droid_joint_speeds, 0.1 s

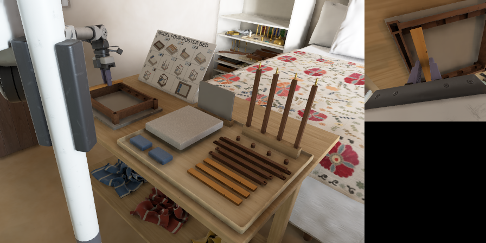R joints -34 89 104 38 69 87 31, 890 152 87, -12 -17 -98, -52 -83 20, 21. Torso joints 667. Base. Camera -222 -400 571, 86 15 -49, 19 -98 5

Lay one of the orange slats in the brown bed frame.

[0.08, -0.07, -0.03, -0.16, -0.02, 0.00, 0.17, 0.90, 0.000, 0.000, 0.000, 0.00]
